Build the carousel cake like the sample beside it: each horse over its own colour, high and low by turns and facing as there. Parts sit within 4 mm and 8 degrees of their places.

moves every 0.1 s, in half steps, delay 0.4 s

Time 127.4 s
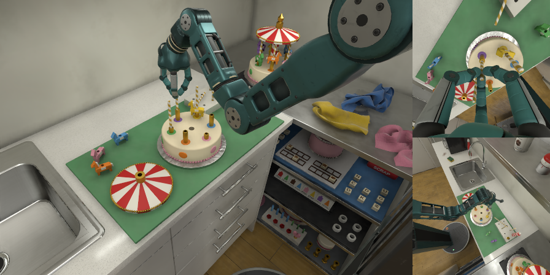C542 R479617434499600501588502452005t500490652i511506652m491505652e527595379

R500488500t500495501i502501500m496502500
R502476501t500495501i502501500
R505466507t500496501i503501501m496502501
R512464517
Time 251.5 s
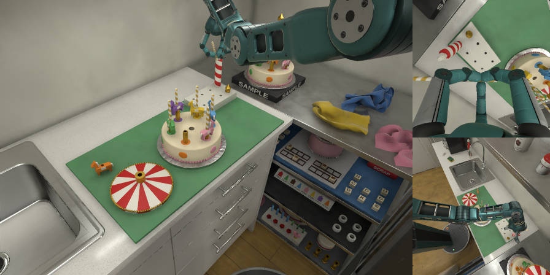C542 R513611486499600501460500408004t500492637i506503638m486508637e530567409

R378500471524540541500
R376494467524542544500
R377486462523542549500
R379480456523540551500
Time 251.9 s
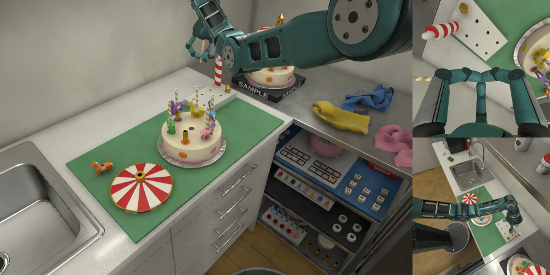C542 R500612483487599510447501415004t500492637i506503638m486508637e525571405

R384472450524542554500
R389468441523542559500
R398460433522542566500
R408456423520542569500
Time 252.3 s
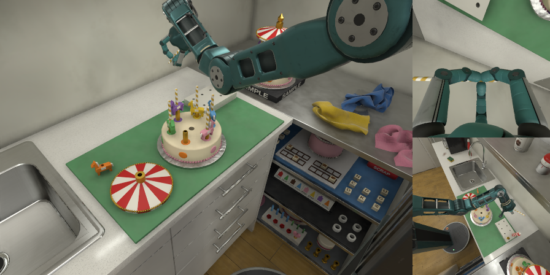C542 R471610476462585535424492436004t500492637i506503638m486508637e518578395

R423450417517542572500
R438448411515542575500
R457448405514542577500
R475448402511540577500
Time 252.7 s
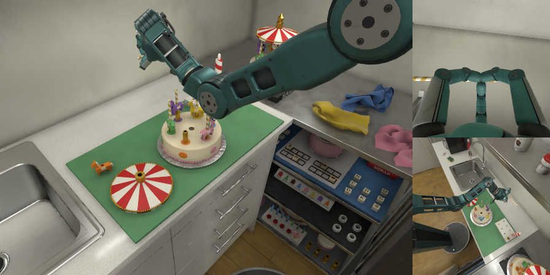C542 R451604466447562558416471454004t500492637i506503638m486508637e512585381

R495454399509540579500
R511460399507538579500
R529470398503538581500
R544478402501538580500
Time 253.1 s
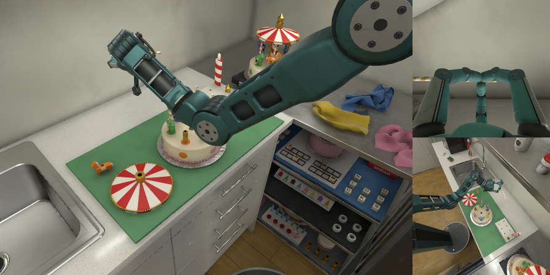C542 R438592448445525580430434472004t500492637i506503638m486508637e509592366

R564486413498542577500
R581494429496544576500
R601506449494550569500
R614516468493554561500
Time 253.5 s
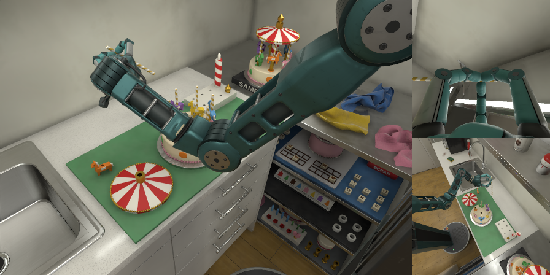C542 R440583428464495593469406483004t500492637i506503638m486508637e512598353

R619522481493556551500
R615526489494554541500
R600524492494548531500
R579522491496538525500
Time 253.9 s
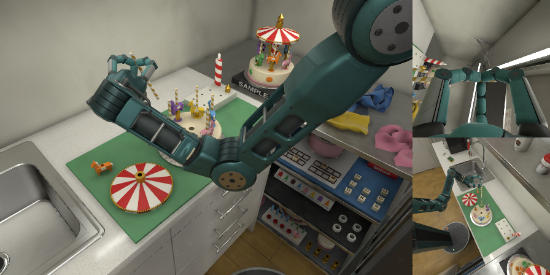C542 R456582413499487599516402488004t500492637i506503638m486508637e517603344

R549528493499526514500
R525534497499514507500
R508536499
R503534500
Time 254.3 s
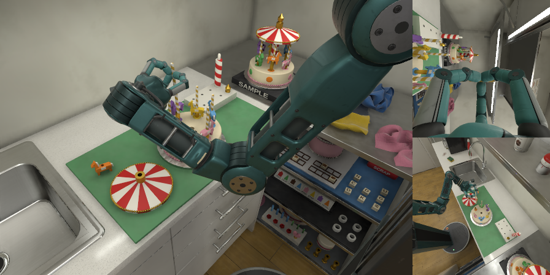C542 R482587409540499592541411481004t500492637i506503638m486508637e523605343

R500526500
R500518500
R499512502
R500510500
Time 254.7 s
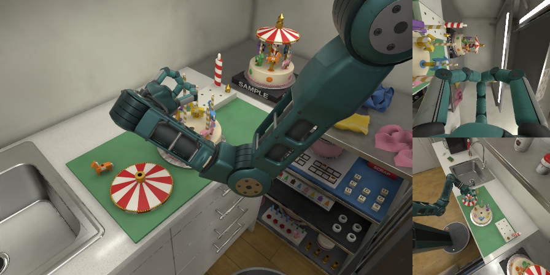C542 R488594408548501588543413478004t500492637i506503638m486508637e526606343

R500506500
R498504499
hold
hold
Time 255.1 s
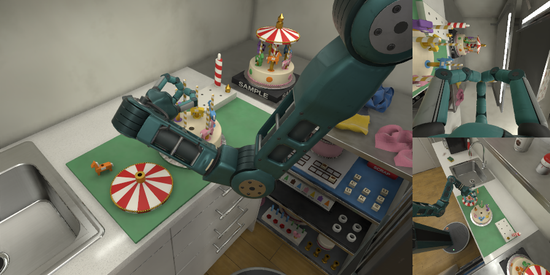C542 R488598408548501588543413478004t500492637i506503638m486508637e527607343

hold
R502506501
R503510500
R501516498
R500516500
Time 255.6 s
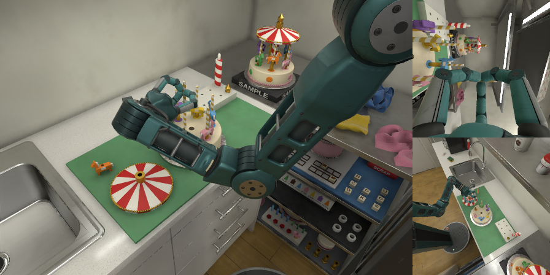C542 R487599408548501588543413478004t500492637i506503638m486508637e528607343

R500516500
R500514500
R500516500
R500520500
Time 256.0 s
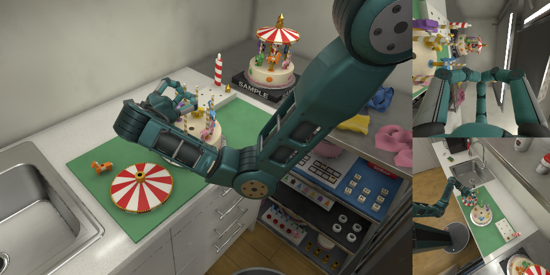C542 R488601408548501588543413478004t500492637i506503638m486508637e529607343

R500532503
R500540503
R500538503
R500530500
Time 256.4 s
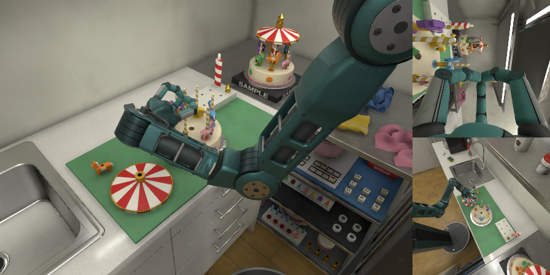C542 R488604408548501588543413478004t500492637i506503638m486508637e530608343

R500524500
R500520500
R500524500
R498530499501500498500
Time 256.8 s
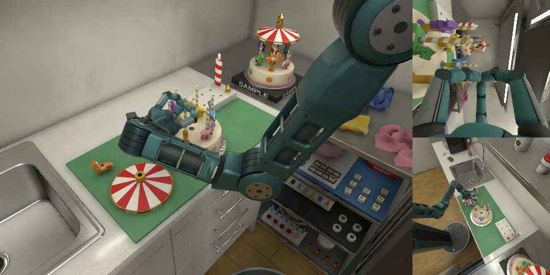C542 R488611408548501588543413477004t500492637i506503638m486508637e531608343

R498530499
R498526499
R498518499
R498512499
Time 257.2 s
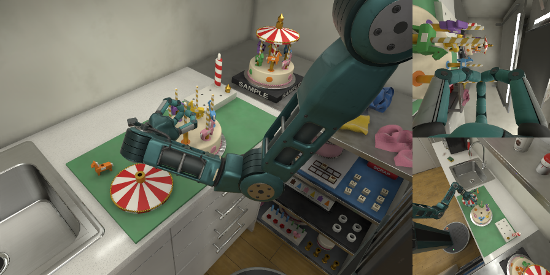C542 R488616408548501588543413477004t500492637i506503638m486508637e532609342

R500506500
R500504500
hold
R500502500
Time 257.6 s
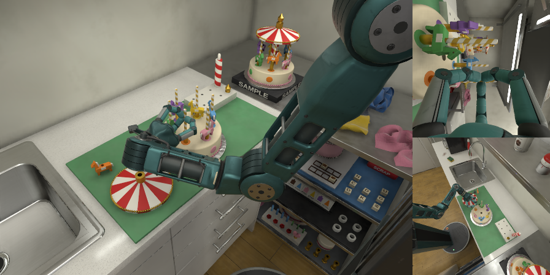C542 R487621408548500588542412477004t500492637i506503638m486508637e532609342

hold
hold
Rt500502498i495497496m505497497
Rt500496499i502501497m501499498
Rt500490500i509505499m497502500
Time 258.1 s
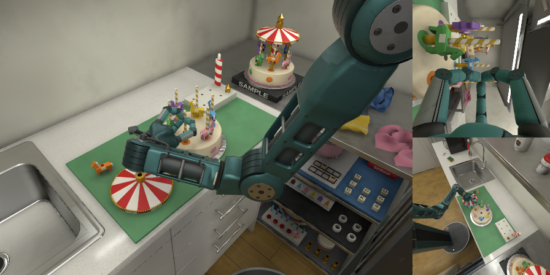C542 R487622408548500588543413477004t500492637i506503638m486508637e532609342

Rt500488500i512507499m496503500
Ri511506500m495503500
Ri505503500m498501500
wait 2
Rt500499500i501501500m499501500
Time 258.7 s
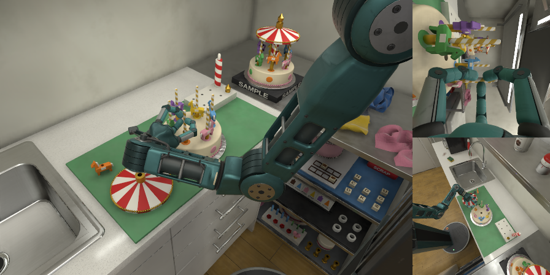C542 R487622408548500588543412477017t500483636i513507636m484509636e532609342

hold
R497500495
R493500487
R487500475
R482500465
R483494469
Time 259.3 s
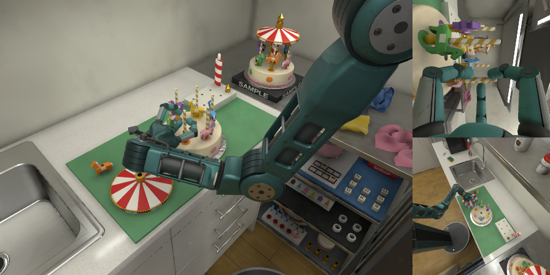C542 R487622408548500588543412477027t500478636i519511636m481511636e532609342

R490486484
R495484491
R493490487
R487496475
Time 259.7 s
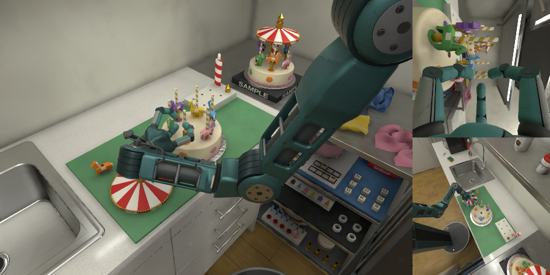C542 R484622402548500588543412477027t500478636i519511636m481511636e530608341

R480500467
R482500471
R491500485
hold
